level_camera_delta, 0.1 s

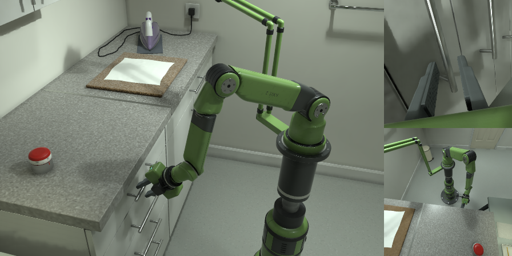R -157 807 874, -67 66 33, 65 74 -17, 30. Camera 844, 0 54 84, 100 0 0

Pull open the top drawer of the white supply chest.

R488512505500500500500
